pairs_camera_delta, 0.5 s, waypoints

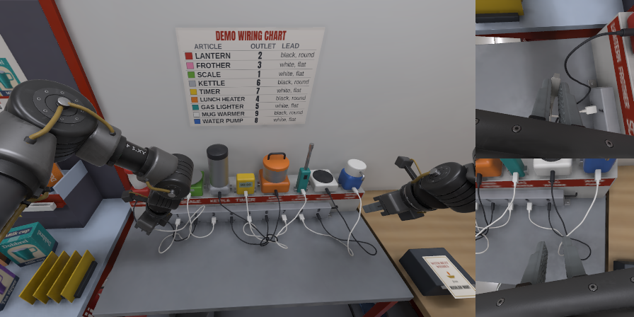R 383 139 571, -15 41 90, 96 -17 23, 23. L -288 215 644, -50 60 62, 27 -57 78, 12. Base. Head -3 36. Camera 694, 0 -81 -59

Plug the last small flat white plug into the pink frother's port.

R: position x=-1 y=+0 z=+0 | L: position x=+5 y=-32 z=+23 rotation rx=+0.5 ry=+32.4 rz=+24.1 grip=-9 | base forward=+0 left=+0 turn_left=+0.0
